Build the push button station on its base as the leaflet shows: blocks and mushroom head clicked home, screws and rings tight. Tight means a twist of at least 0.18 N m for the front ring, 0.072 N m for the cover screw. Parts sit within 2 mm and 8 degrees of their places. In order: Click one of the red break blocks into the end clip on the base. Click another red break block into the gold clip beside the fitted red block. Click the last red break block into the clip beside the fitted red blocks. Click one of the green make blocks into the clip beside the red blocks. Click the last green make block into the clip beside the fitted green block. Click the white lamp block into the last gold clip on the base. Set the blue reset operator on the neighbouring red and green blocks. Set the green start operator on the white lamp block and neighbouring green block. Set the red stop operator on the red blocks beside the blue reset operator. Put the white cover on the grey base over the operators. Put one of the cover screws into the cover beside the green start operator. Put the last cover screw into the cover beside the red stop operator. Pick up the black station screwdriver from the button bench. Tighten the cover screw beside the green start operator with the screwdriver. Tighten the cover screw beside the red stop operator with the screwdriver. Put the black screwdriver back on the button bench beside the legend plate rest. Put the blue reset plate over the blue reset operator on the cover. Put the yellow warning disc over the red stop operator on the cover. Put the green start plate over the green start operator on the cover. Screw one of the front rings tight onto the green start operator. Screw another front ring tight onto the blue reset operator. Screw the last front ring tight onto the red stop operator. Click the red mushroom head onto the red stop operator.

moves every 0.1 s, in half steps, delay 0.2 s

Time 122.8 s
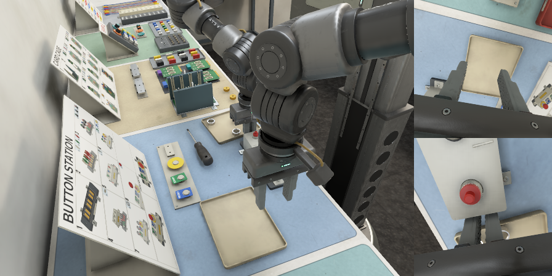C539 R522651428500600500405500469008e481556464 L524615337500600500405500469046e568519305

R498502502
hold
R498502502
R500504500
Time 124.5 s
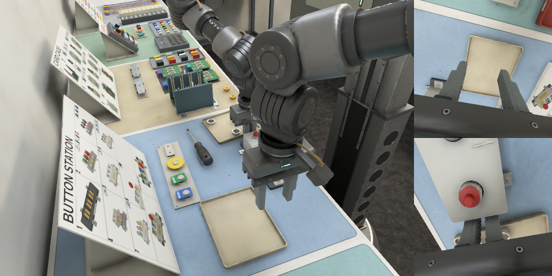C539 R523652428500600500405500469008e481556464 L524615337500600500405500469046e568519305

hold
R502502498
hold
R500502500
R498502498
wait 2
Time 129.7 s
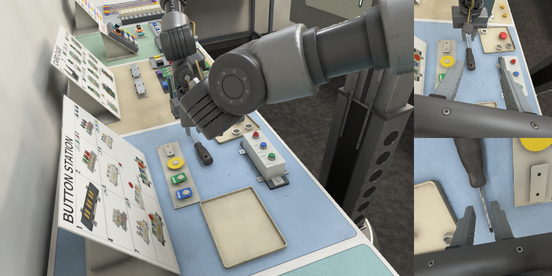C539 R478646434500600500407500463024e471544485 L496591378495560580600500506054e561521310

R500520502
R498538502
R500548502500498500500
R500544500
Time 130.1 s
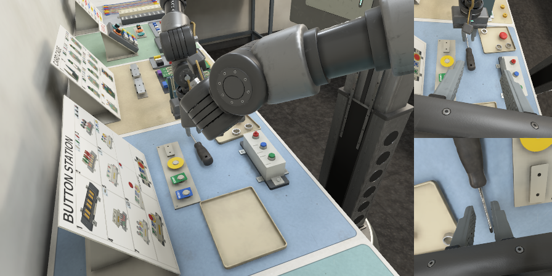C539 R478647434500600500407500463024e471545485 L496591378495560580600500507054e561521310

R500528500
hold
hold
R500500500498500500476
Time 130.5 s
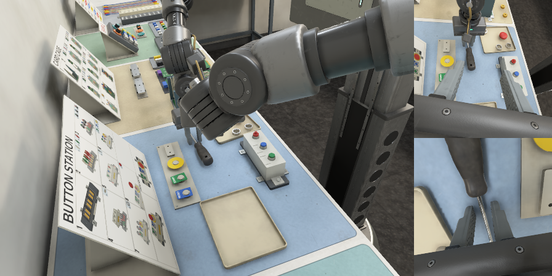C539 R478655434500600500408500462024e473551484 L496591378495560579600500507054e561521310

hold
hold
hold
hold
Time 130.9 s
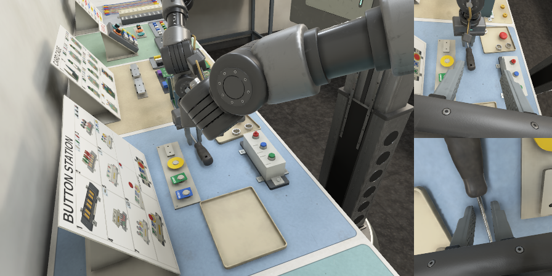C539 R478655434500600499408500462018e473551485 L496591378495560580600500507054e561521310

hold
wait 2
R502478502
R508456501500502500500
R528426494492506499500
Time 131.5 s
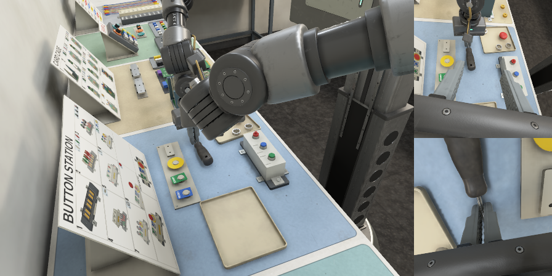C539 R478655434500600499407500462005e473551485 L496591378495560579600500507054e561521310

R551410481482510497500e486448535
R553398448466518496500
R546400417451526491500
R537402397441530486500
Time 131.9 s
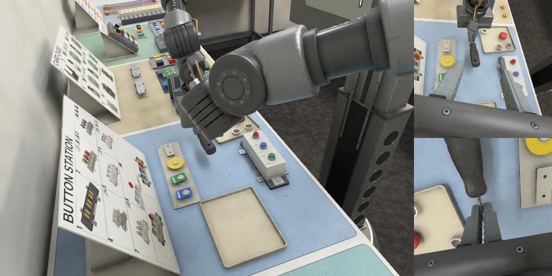C539 R483642433500600493406498466005e470544489 L496591378495560580600500507054e561521310

R529408398441530484500
R521428420453524487500
R514452447467516490500
R508476471482508495500
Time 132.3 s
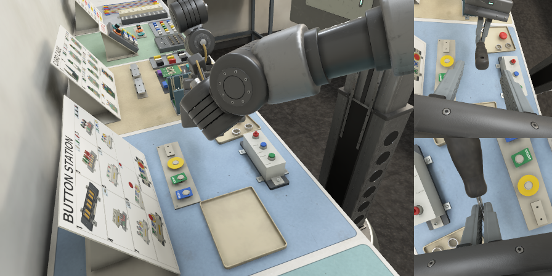C539 R491625417503593462402496483005e469542499 L496591378495560580600500507054e561521310

hold
R500500498
hold
hold
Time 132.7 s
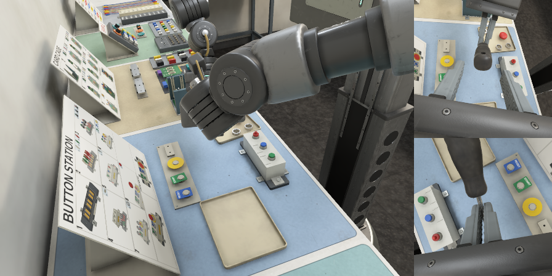C539 R494616407503583444400500494005e469545502 L496591378495560580600500507054e561521310

L499506512
L500514524
L499528542
L496540554
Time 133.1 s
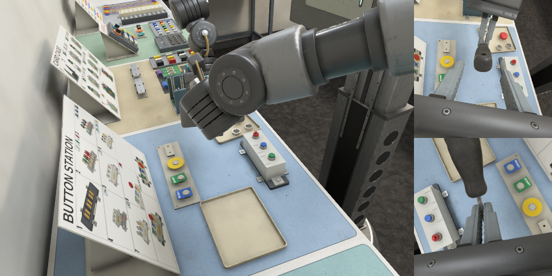C539 R494616407503583444400500494005e469545502 L496592380495560579600500507054e561521310

L496546562
L496544560
L499536548
L500524532
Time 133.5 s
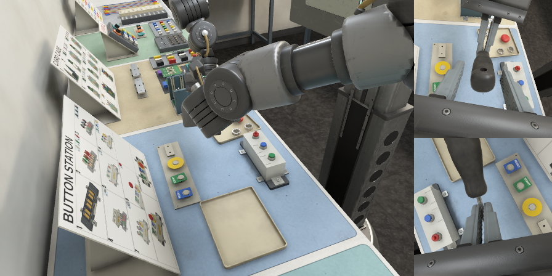C539 R494616407503583444400500494005e469545502 L495600391495560580600500506054e556527313

L501512516
hold
L500500500
L500498500500500500460
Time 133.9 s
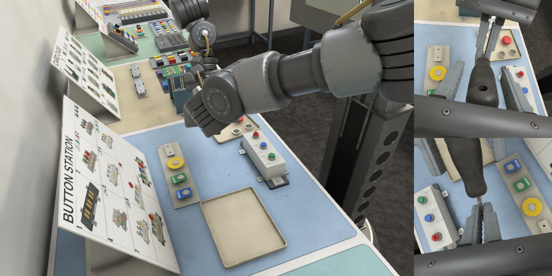C539 R494616407503583444400500493005e469545502 L495605397495560579600500507054e552531316

L500498500500500500460
L500500500500500500460
L500500500500500500466
R500498500
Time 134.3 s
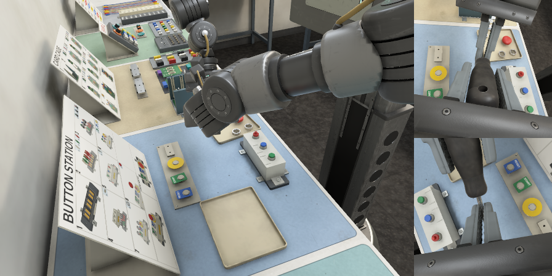C539 R494616407503583444400500493005e469545502 L495605397495560579600500507033e552531316

hold
hold
R500498500500500500519
hold
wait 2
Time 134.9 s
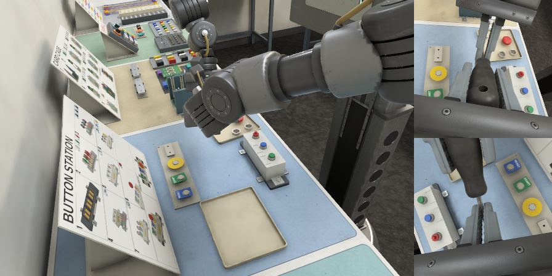C539 R494616407503583445400500493005e469545502 L495605397495560580600500507033e552531316

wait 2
R500494506e498492506
R501482514e497482514
R498464530e496468530 L504492500500496494500
R497448548e497460548 L508482499497486482500
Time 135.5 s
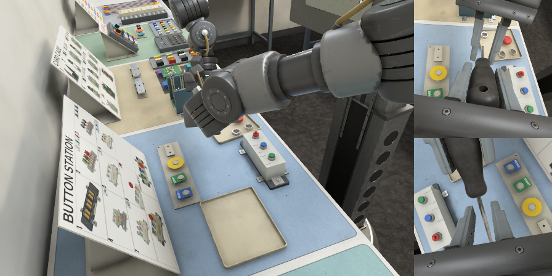C539 R494616407503583445400500494024e469544502 L495605397495561579600500507033e552531316

R491446575e501456578 L516474497491468462500
R489458597e509466606 L528476494488448439500e515468489
R483472611e518478623 L538484491485432421500
R482476615e529486630 L540488491482422417500
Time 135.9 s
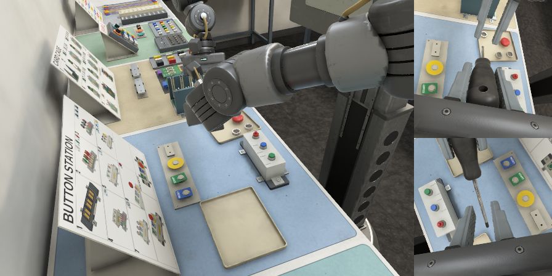C539 R492607417503583444400500494024e469537512 L496602396494563577598487517033e553529315

R482478614e539484628 L539494489480416417500
R483480609 L539498487481412421500
R486484591 L541500487481408425500
R490490565 L541500487479406429500
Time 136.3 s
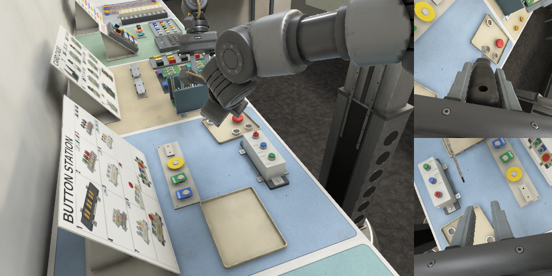C539 R488601440503583444400500494024e474533538 L504599394495575566555447564033e556523313

R494494534 L539500487479402431500
R497498512 L539502487480400437500e495478508
L539504485480396441500e493474513
L541504485480394445500
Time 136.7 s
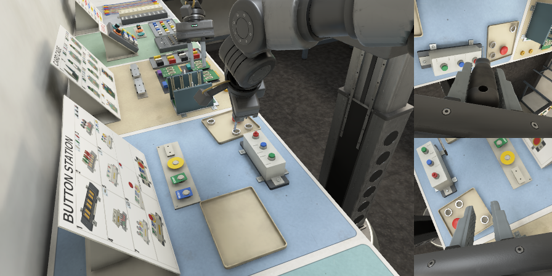C539 R486599454503583444400500494024e482531554 L512599392496585552475449582033e557520313

L541502487479392451500
L539502489479390455500
L539502489479388461500e482474525
L539502487478386465500
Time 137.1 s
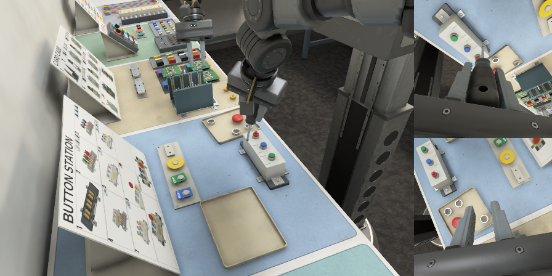C539 R486599455503583444400500493024e482531554 L520600389497593537411481542033e555516315

L539504487478386469500
L539504487478384475500
L541506487477382482500e471476540
L541508487477384486500e469474544
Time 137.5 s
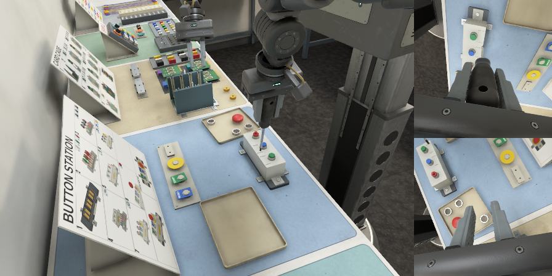C539 R486599455503583444400500493024e482531554 L527601387498598522403503475033e551511320

L533524490481400491500e467494544
L522546495488434495500
L512558497494466498500
L504556496498486500500
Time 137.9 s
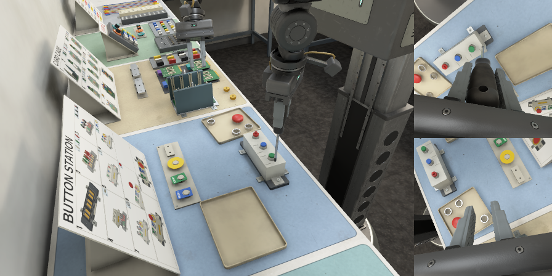C539 R486599455503583444400500493024e482531554 L536603384499600503459502409033e545508328

L502540498
hold
hold
L500498502
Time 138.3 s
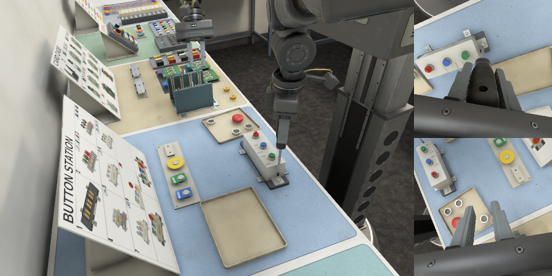C539 R486599455503583445400500493024e482531554 L537614384500600500473500404033e541517330

hold
hold
hold
L502502498
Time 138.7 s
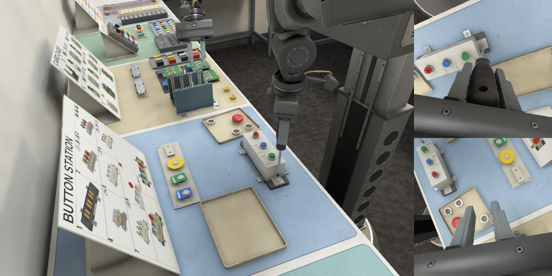C539 R486599455503583444400500493024e482531554 L537615384500600500473500404033e541518330

L502506496
L502514496
L502516498500508500500
L500512500500548500500
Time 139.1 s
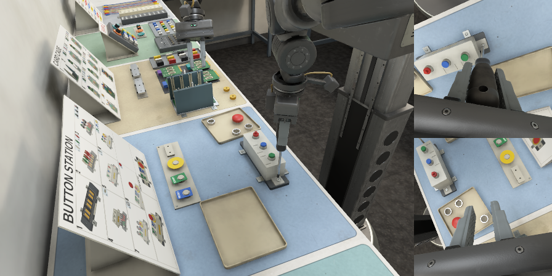C539 R486599455503583444400500493024e482531554 L537615383500600500473500404033e541518330

L498508498498594500500e496506502
L496508498500620500500e498502502
L496508498500626500500e498502502
L498508500500626502500e498506500
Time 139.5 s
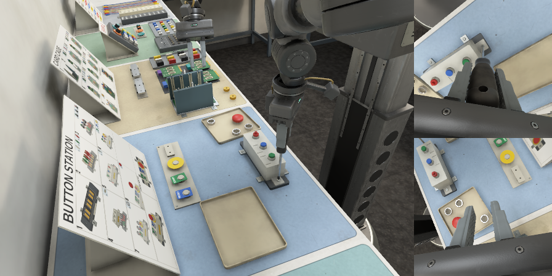C539 R486599455503583444400500493024e482531554 L538617383500600500444500417033e541520329

L498508500500624502500e496506504
L498508500500626502500
L498508500500626502500
L498508502500628502500
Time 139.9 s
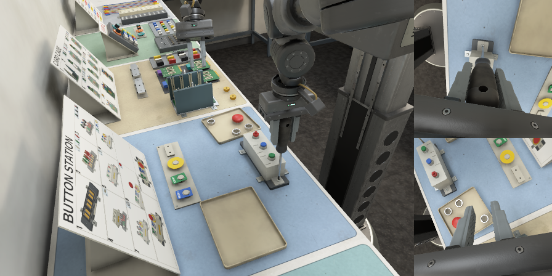C539 R486599455503583444400500493024e482531554 L537617383500600500401500490033e540519330

L498508502500626500500e496504502
L498508502502626500500e498504504
L498508502502626500500e500506498
L500508502502626502500e500508500
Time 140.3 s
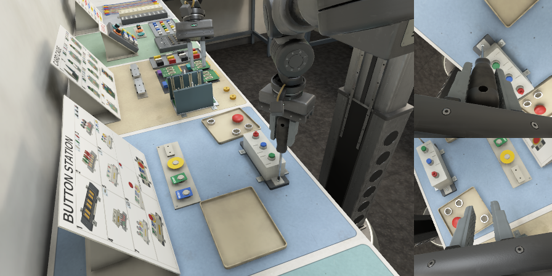C539 R486599455503583444400500493024e482531554 L537617384500600499429501571033e540520330

L502508502502626502500
L502508502502626502500
L500508502502626500500
L500508502502626500500e500506500
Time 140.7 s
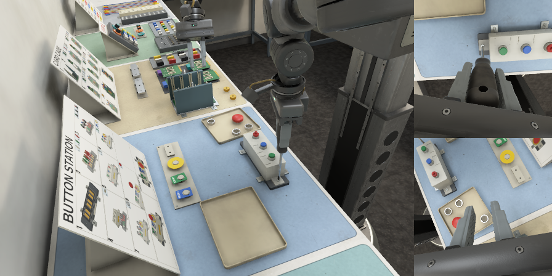C539 R486599455503583444400500493024e482531554 L537617384500600499510501600033e540519331

L502508500502626500500e500502502
L502508500502628500500
L502508500500626500500
L502508500500626500500
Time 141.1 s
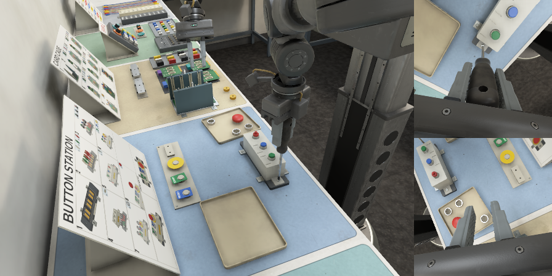C539 R486599455503583444400500493024e482531554 L537617384500600500583500556033e540519331

L502508498500628500500
L502508498502628500500e502504498
L502508496502626500500
L500508496500624500500
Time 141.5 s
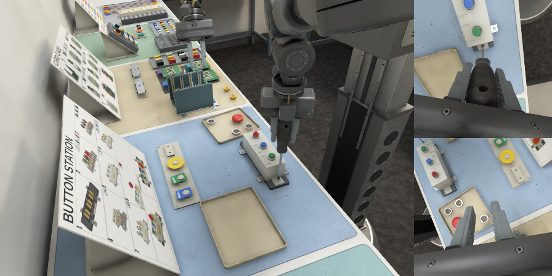C539 R486599455503583444400500493024e482531554 L538617384500600499596500471033e540520330

L500508498500618500500
L500508498500578500500
L500508498500532500500
hold
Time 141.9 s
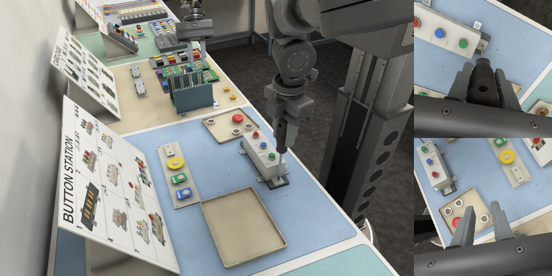C539 R486599455503583444400500494024e482531554 L538617384500600500540500408033e541520330

hold
L500502500500496500500
L500496500500484500500
L500494500500446500500e500490502
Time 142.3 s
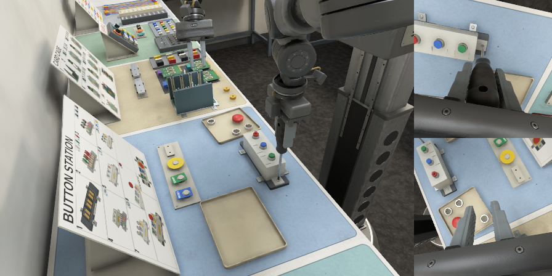C539 R486599455503583444400500493024e482531554 L538617384500600500527500404033e541521329

L500496502500408500500
L502498502500386500500
L500498502500382500500e498498504
R500500500 L500500502500380500500
